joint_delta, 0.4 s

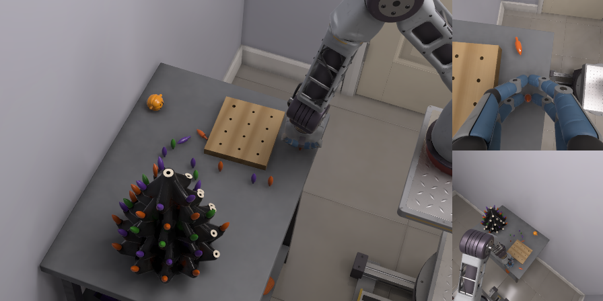R joints -23 36 133 -56 29 -113, 668 48 36, 7 -42 -91, -99 -17 1, 0, tips 18 -6 147, 18 8 147, -18 14 147, -18 -14 146. Torso joints 385. Camera 486 1271 1545, 18 -58 -79, -93 -35 4

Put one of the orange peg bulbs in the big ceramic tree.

R499463503546520447500t500504497i500493496m500491497r500509497
